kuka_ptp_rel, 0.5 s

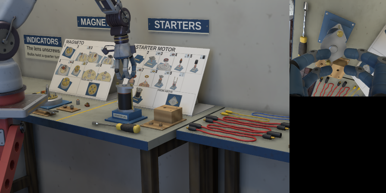R joints 35 39 105 -9 34 -20, 637 -341 172, -1 -10 -99, 99 -12 0, 22, tips 18 -19 130, 18 19 131, -18 19 130, -18 -19 130. Torso joints 555. Base. Camera -1269 -725 573, 96 16 -24, 15 -99 -4

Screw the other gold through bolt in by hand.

PTP_REL {A1 3.56, A2 -0.04, A3 1.38, A4 8.71, A5 -4.43, A6 -61.00}
GRIP(21.9)
